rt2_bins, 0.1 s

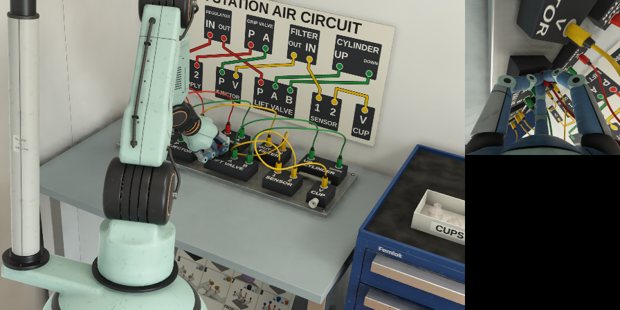R 518 23 57, 64 -28 -72, 68 -22 70, 4, tips 0 -7 141, 11 3 144, -11 2 144. Base. Camera -994 -445 934, 84 24 -49, 30 -95 6

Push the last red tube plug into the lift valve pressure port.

0 128 128 129 128 128 128 202 128 128 128 129 129 128 127 129 128 128 128 128
